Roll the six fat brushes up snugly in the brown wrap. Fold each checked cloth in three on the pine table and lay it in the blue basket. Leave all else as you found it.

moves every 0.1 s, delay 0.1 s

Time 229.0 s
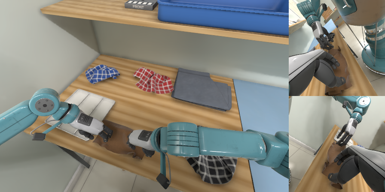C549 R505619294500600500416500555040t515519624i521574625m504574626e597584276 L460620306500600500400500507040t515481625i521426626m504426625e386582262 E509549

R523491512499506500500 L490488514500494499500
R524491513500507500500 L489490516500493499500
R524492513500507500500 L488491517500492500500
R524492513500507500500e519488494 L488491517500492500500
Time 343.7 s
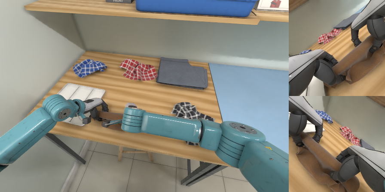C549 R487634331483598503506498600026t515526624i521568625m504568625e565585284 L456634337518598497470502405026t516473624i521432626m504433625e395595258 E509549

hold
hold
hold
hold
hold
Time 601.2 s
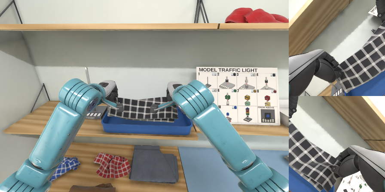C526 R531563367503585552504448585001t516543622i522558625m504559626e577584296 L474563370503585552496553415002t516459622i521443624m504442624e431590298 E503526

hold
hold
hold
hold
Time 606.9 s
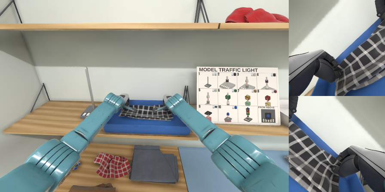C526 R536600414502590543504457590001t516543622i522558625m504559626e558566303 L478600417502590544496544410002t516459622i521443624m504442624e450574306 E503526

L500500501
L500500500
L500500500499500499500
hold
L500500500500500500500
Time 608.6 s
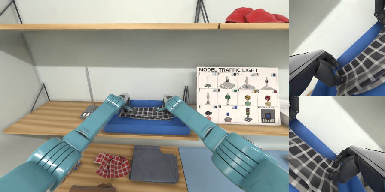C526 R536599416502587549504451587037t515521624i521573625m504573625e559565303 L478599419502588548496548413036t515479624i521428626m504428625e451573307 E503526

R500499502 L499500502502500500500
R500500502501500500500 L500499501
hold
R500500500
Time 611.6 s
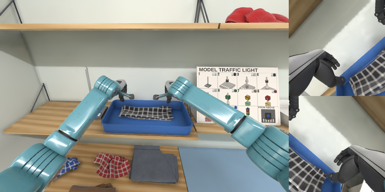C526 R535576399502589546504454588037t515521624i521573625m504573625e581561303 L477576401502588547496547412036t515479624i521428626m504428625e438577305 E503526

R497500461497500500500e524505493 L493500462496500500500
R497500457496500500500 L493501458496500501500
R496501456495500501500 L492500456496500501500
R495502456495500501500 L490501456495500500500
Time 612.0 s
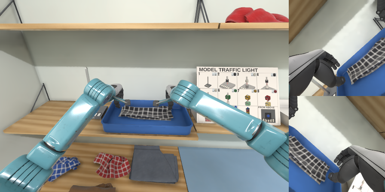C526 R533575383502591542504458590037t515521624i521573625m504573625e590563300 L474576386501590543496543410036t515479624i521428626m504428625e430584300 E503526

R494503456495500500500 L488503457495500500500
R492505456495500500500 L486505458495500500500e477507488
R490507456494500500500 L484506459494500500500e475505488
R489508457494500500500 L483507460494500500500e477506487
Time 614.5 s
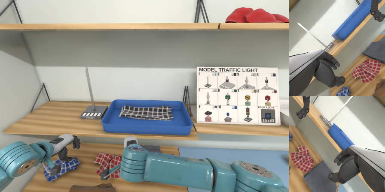C526 R492616348501596529485472595037t515521624i521573625m504573625e567582297 L429616351501596529486529405036t515479624i521428626m504428625e388594253 E503526

R500516500e496534492 L500516500e501518501
R500520501e496536492 L500520501e501521501
R500525500e496538492 L500525500e501523500
R500527500e496538492 L500527500e501524499
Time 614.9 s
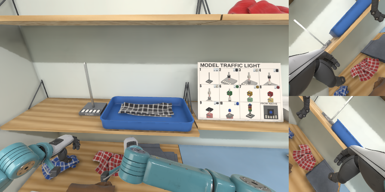C526 R492617346501596529485472595037t515521624i521573625m504573625e565589292 L429617349501596529486529405036t515479624i521428626m504428625e389595252 E503526

R500524500e496534494 L500524500e500523500
R500521500e496531496 L500522500e500522501
R500521500e497530497 L500521500e500521501
R500522500e497530497 L500521500e500521501
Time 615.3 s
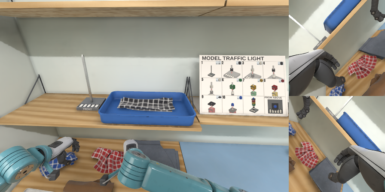C526 R492618345501596529485472595037t515521624i521573625m504573625e564594288 L429618348501596529486529405036t515479624i521428626m504428625e389595250 E503526

R500522500e496530497 L500522500e500521501
R500520500e496529497 L500521500e499521501
R500520500e496529497 L500520500e499521501
R500522500e496529497 L499521500499500500500e500521501
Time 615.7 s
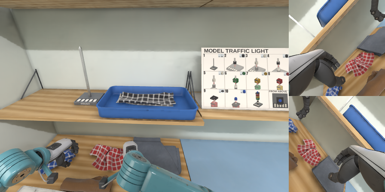C526 R492617343501596529485472595037t515521624i521573625m504573625e562599285 L429617346501596529486529405036t515479624i521428626m504428625e388596248 E503526

R500521500e496528498 L500521500e499521502
R500521500e496529498 L500522500e499521501
R500522500e496529497 L500521500e499522500
R500521500e495528497 L500520500e499521500
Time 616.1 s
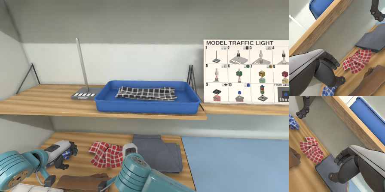C526 R491618340501596529485472595037t515521624i521573625m504573625e561602281 L429618343501596528486528405036t515479624i521428626m504428625e388596246 E503526

R499520500e495528497 L500520500e499520501
R500520500e494529497 L500520500e499520501
R500520500e494530496 L500520500e499521501
R500519500e493530495 L500520500e499521500
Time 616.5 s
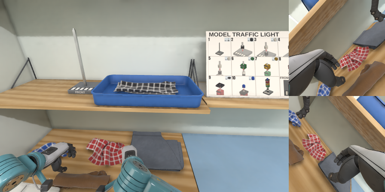C526 R491617337501596529485472595037t515521624i521573625m504573625e558604276 L429617340501596528486528405036t515479624i521428626m504428625e387595243 E503526

R500517500e492529495 L500518500e498520501
R500512500e491526495 L500512500501500500500e498517502
R500507500e491519493 L500506500e499511501
Re493509493
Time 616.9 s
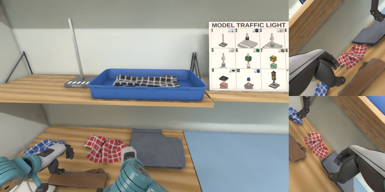C526 R491615334501596529485472595037t515521624i521573625m504573625e555608271 L429615337501596529486529405036t515479624i521428626m504428625e386595241 E503526

hold
hold
R500501500
hold
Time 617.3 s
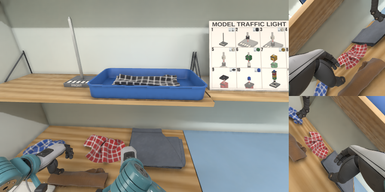C526 R491615334501596529485472595037t515521624i521573625m504573625e554609270 L429615337501596529486529405036t515479624i521428626m504428625e386595241 E503526

E506503
E526515
E553530
E572541
E570540
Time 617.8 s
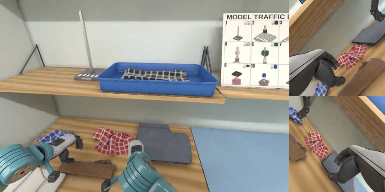C532 R510613336507596528502471596037t515521624i521573625m504573625e560607261 L449613350506596528469529410036t515479624i521428626m504428625e390593263 E513532

E548527
hold
hold
hold
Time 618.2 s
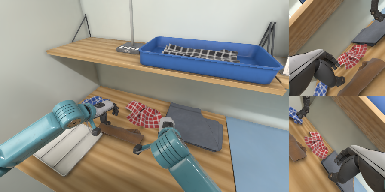C537 R527611334511596527518471594037t515521624i521573625m504573625e565605252 L470611358511596527454529416036t515479624i521428626m504428625e397592282 E523537

hold
hold
hold
R500502504500499500500t500502500i500499500m500498500 L501502504500502500500t500498501i500502500m500502500
R501505509499498501500t500503500m500499500e508495506 L503504508499504500500t500496500i500504500
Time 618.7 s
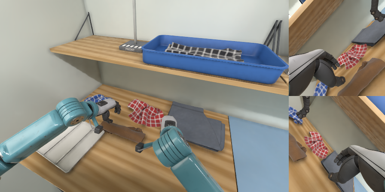C537 R528612335511596527517472594035t515522624i521572625m504572625e565605252 L471612359512596527452529417035t515478624i521429626m504429625e398592283 E523537

R501508516499496502500t501509498i500495499m500497499e514490511 L506508515498507501500t500499500i500502500
R501510521498494502500t500500501i500501500m499500500e517487513 L508511520497509501500t500499500
R502512526498492502500t500506500i500497500m500497500e518483516 L510513525497511501500
R502513529498491503500t499497501i500500501m500500501e519479518 L510514528497512501500
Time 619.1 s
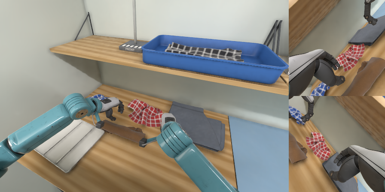C537 R528616345506597525509475596028t515527624i521570625m504570625e571600258 L474617368513597521441524423032t515476624i521430626m504430625e400589290 E523537

R502514530497491503500t500498500e517476519 L511514528497513501500
R502514531497492503500m500501500e510476518 L512514528497513501500
R501513531497491502500e504475519 L512513527497513502500
R500513531497490501500e500472520 L512512527497513502500
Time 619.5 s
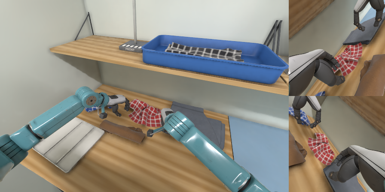C537 R529622358500598520497480598032t515524624i521570625m504570625e576589266 L479622380514598513426519435032t515476624i521430626m504430625e409588301 E523537

R500513531496490501500e495469522 L513512526498513503500
R500512531495491500500e486467522 L513512526498513504500
R500511529496492500500e477470520 L511511524498512504500
R500509526497492500500e469474516 L510509520498510503500
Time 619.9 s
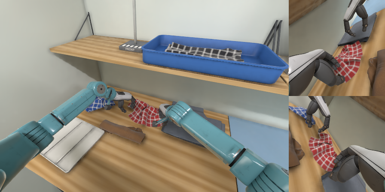C537 R529627370498599513485487598032t515523624i521570625m504571625e570576275 L484627390512599507415514449032t515476624i521430626m504430625e424586312 E523537

R499506519498494500500e468479511 L507506515499508502500
R499503512499496500500 L504504510500505501500
R500502506 L502502505500502501500
hold
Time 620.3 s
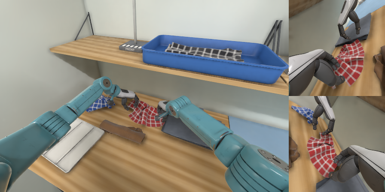C537 R528629374497599512480488597032t515523624i521570625m504571625e559569278 L486628394511599505412512455032t515476624i521430626m504430625e433583317 E523537

hold
R500500500
hold
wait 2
R502500499 L501500499 B500501500
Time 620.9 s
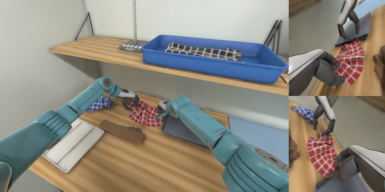C537 R528629374497599512480488597032t515523624i521570625m504571625e558569278 L486629394510599505412512455032t515476624i521430626m504430625e433583317 E523537

R503500499 L503500499 B500503500
R505500498 L505501498 B500505500
R505500498 L506500498 B500506500
R507501497 L507500497 B500507500
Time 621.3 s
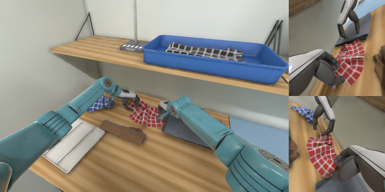C537 R530629374497599512480488597032t515523624i521570625m504571625e562570278 L488629393510599505412512455032t515476624i521430626m504430625e433583316 E523537

R509501496 L509500496 B500509500
R510500496 L510501496 B500510500
R510500496 L510500496 B500511500
R512500495 L511500495 B500512500
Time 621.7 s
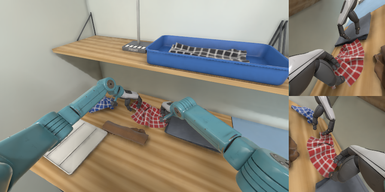C537 R534629372498599512480488597032t515523624i521570625m504571625e569572277 L492629391510599505412512455032t515476624i521430626m504430625e434584316 E523537

R513500495 L513500495 B500513500
R513500495 L513500495 B500514500
R514500494 L514499494 B500514500
R515500493 L515500493 B500515500
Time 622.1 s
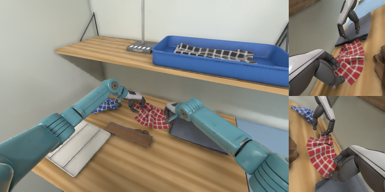C537 R540629370498599512480488597032t515523624i521570625m504571625e576574275 L498629389510599505412512455032t515476624i521430626m504430625e435585316 E523537

R515500493e519500495 L516500493 B499516500
R515500494 L515500494 B499516500
R515500494 L515500494 B500516500
R516500493 L516500493 B500516500
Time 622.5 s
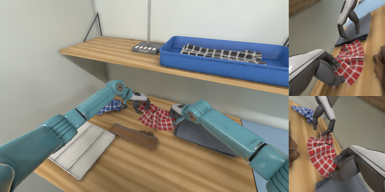C537 R547629367498599512480488597032t515523624i521570625m504571625e584574273 L504628386510599505412512455032t515476624i521430626m504430625e438587316 E523537

R516500494 L516500493 B500516500
R515500494 L515500493 B500515500
R515500494 L515500494 B500515500
R515500494 L515500494 B500515500
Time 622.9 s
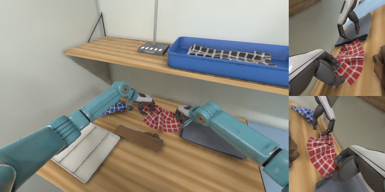C537 R552629365497599512480488597032t515523624i521570625m504571625e589575270 L510629384510599505412511455032t515476624i521430626m504430625e440588316 E523537

R514500494 L514500495 B500515500
R513500494 L513500495 B500514500
R512500495 L513500495 B500512500
R512501495 L512500495 B500511500
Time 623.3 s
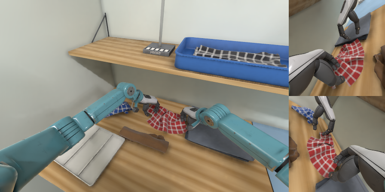C537 R558628362498599512480488597032t515523624i521570625m504571625e594576267 L516629381510599505412511455032t515476624i521430626m504430625e443588315 E523537

R511501495 L510500496 B500510500
R509500496 L508499496 B500509500
R508500497 L508499497 B500508500
R507500497 L507500497 B500507500
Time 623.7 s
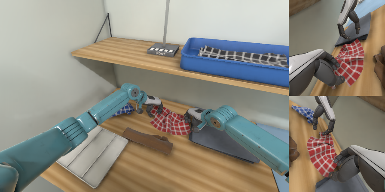C537 R563629360498599512480488597032t515523624i521570625m504571625e598576265 L521628379510599505412512455032t515476624i521430626m504430625e446589315 E523537

R505500498 L505500498 B500506500
R504500499 L504500498 B500504500
R502500499
B500501500
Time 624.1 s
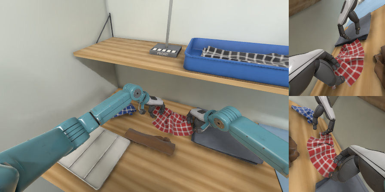C537 R565629359498599512480488597032t515523624i521570625m504571625e599576264 L522629378510599505412512455032t515476624i521430626m504430625e447589315 E523537

hold
hold
hold
hold
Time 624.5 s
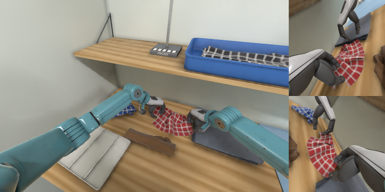C537 R565629359497599512480488597032t515523624i521570625m504571625e599576264 L522628379510599505412512455032t515476624i521430626m504430625e447589315 E523537

hold
hold
R500501501500501500500t500501500i500499500m500499500 L500501500t500497500i500502500m500501500
R500502501499502500500 L500502500500499501500t501493499i500505499m500502499
R500503502499504500500 L500504501499498501500t500498500i500502500m500501500
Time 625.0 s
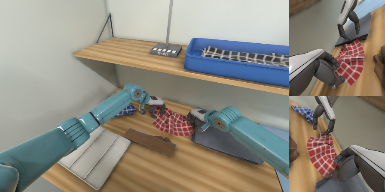C537 R565629360498599511481489598031t515524624i521569625m504570625e599576264 L522629379510599505412511454027t515474624i521432625m504431625e447589315 E523537

R501504503498505500500 L501505501499497501500t500501500m500501500
R500505504498506500500 L501506502499497502500
R500505505498507500500 L501508502499497503500i500499500
R500506505498507499500 L500508502498496502500
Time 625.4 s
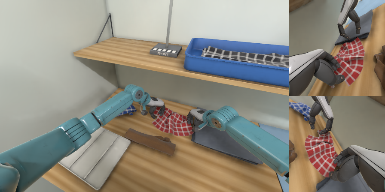C537 R565631361498600509489491599030t515524624i521569625m504570625e595577266 L523631379507600504413508451027t515474624i521432626m504431625e449589315 E523537

R500506505498507499500 L500508501498496502500
R500506504498507500500 L500508501499497502500
R500505504498507500500 L501508501499497502500
R500506504497507500500 L501509502499497502500
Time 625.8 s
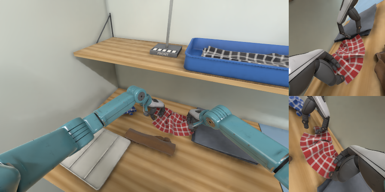C537 R565633363499600506499494600030t515524624i521569625m504570625e591577268 L523635380504600502416505446028t515474624i521432625m504432625e451589315 E523537

R500506505498507500500 L500509501499498502500
R500508504498506499500 L500510501
R500511503498505499500 L500510500
R500513502 L500510500500499500500
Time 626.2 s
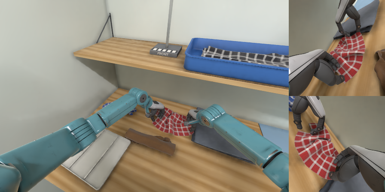C537 R565636364500600502508498600030t515524624i521569625m504570625e585577271 L523639380502600501417502444028t515474624i521432625m504432625e453589315 E523537

R500514501 L500509500
R500511500 L500507500
R500507500 L500505500
R500504500
